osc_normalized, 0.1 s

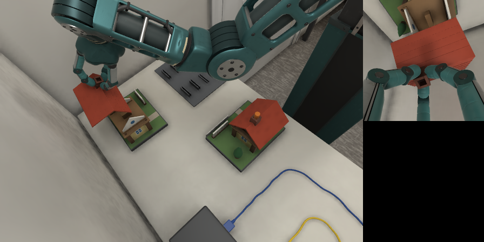R 518 -319 1059, 41 -15 -90, 71 67 21, 14, tips 0 -14 150, 10 6 150, -18 10 152. Base. Camera 493 116 1464, -17 -46 -87, -83 55 -13

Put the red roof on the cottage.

[-0.012, -0.010, -0.050, 0.024, 0.103, 0.022, 1.00, 0.000, 0.000, 0.000, 0.000, 0.000, 0.006, 0.000, 0.000, 0.000, 0.000, 0.000, 0.000]
